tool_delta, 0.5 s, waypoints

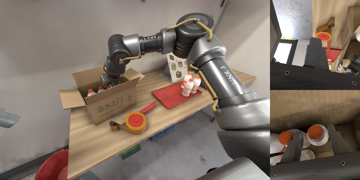R -157 324 476, -36 80 49, 81 1 59, 47. L -263 167 113, 48 87 14, -28 0 96, 0. Base. Head -17 38. Camera 467, 0 61 79, 100 0 0

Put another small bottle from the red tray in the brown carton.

R518501476500500500509 L500500500 B500500500
